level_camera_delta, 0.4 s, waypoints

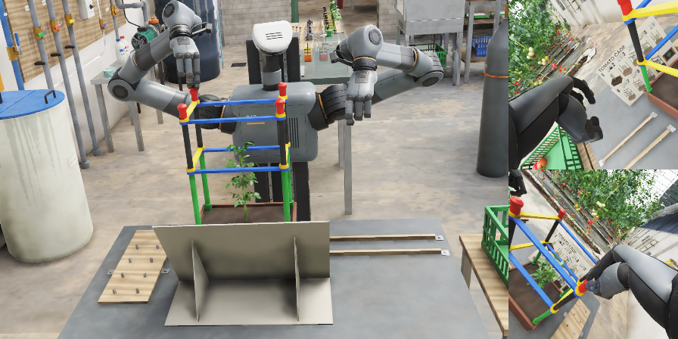R -202 402 1526, 0 98 -21, 22 -20 -95, 0, tips 18 41 123, 24 56 126, 6 45 122, -13 41 63. L 230 509 1406, 0 100 -1, 27 0 96, 14, tips 17 -25 107, 26 -68 109, 6 -43 75, -13 -40 67. Base. Camera 910, -3 40 91, 100 8 0

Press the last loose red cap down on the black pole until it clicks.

R497495495503500501500t499500500i500497499m500507503r500499501 L498501498500500500501t500500500i500500500m500500499r500500500 B500500500
